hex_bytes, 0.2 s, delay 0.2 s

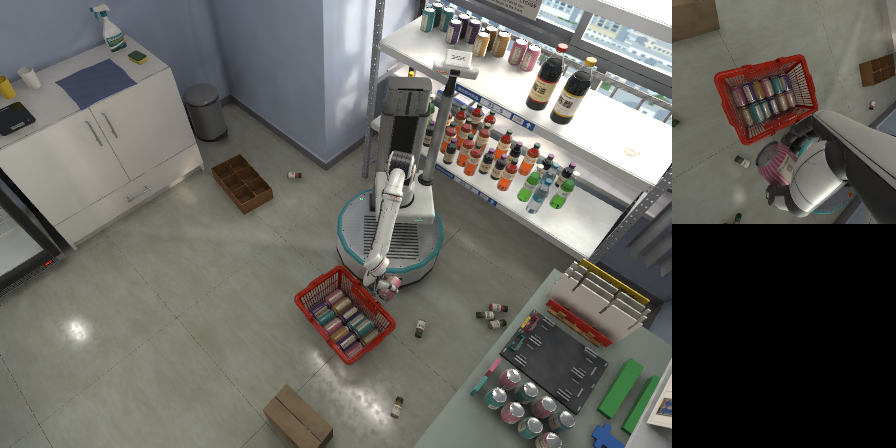R 249 1764 913, 68 74 -4, -66 63 40, 58, tips 22 26 176, 34 105 178, 9 107 178, -14 61 80, -31 60 73. Base. Camera 2333, 0 81 59, 100 -1 0

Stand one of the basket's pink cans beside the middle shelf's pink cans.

7D55E07E88BD7DA6CDADD800800800800800800800800800800800800800800800800800800
